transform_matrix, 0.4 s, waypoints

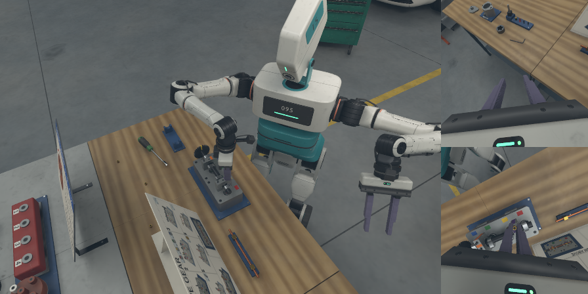R 449 -126 130, -1 0 -100, 93 37 -1, 9. L 484 398 193, 54 19 -82, 21 -97 -10, 50. Base. Camera 1046 186 1025, -59 -33 -73, -44 90 -5
right matrix: -0.367 0.930 -0.007 0.449 0.930 0.367 -0.003 -0.126 0.000 -0.007 -1.000 0.130; gripper: 0.009
left matrix: 0.818 0.205 0.537 0.484 0.117 -0.974 0.194 0.398 0.563 -0.096 -0.821 0.193; gripper: 0.050
base: 0.000 0.000 0.000

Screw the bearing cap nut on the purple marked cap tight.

right matrix: 0.496 0.868 -0.004 0.450 0.868 -0.496 0.005 -0.123 0.002 -0.006 -1.000 0.130; gripper: 0.000
left matrix: 0.818 0.205 0.537 0.485 0.117 -0.974 0.194 0.399 0.563 -0.095 -0.821 0.192
